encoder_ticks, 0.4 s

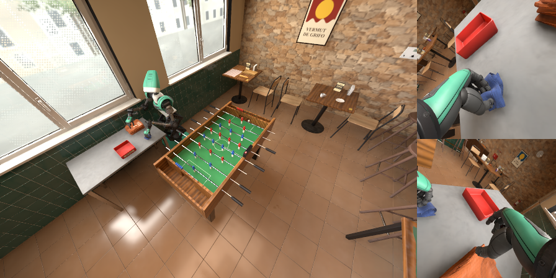R joints 37 24 -32 110 38 -71 3, 529 -34 154, 17 13 -98, 75 63 21, 41, tips 15 8 125, 15 85 126, 6 44 75, -10 40 66, -21 39 59. L joints 3 24 -21 127 1 -85 38, 420 166 29, -4 -1 -100, -99 -13 4, 20, tips 15 -30 124, 21 -64 125, 4 -64 125, -12 -60 122, -28 -62 109. Torso joints 259. Base. Camera 635 1816 1436, -41 -53 -74, -74 67 -6
2463,2318,1688,3304,2477,1237,2083,41,15,8,125,15,85,126,6,44,75,-10,40,66,-21,39,59,2085,2325,1806,3488,2061,1077,2478,20,15,-30,124,21,-64,125,4,-64,125,-12,-60,122,-28,-62,109,259,0,0,2048

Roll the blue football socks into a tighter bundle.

2464,2318,1688,3304,2477,1237,2083,41,15,8,125,15,85,126,6,43,75,-10,40,66,-21,39,59,2084,2325,1806,3485,2061,1081,2478,0,20,-69,106,20,-42,117,5,-51,120,-12,-57,122,-28,-59,109,259,0,0,2048
